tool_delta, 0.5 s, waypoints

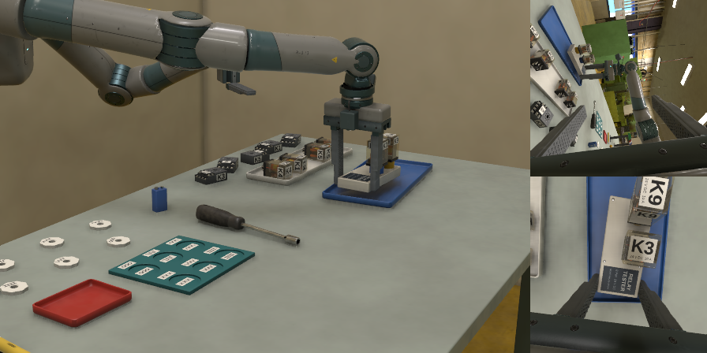R 194 505 1702, 4 100 7, 85 0 -53, 71. L -34 322 2063, 40 0 -91, 0 -100 0, 124. Camera 1340, 0 28 96, 100 -1 0

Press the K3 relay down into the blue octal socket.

R501498507501501498490 L500500501500500500500
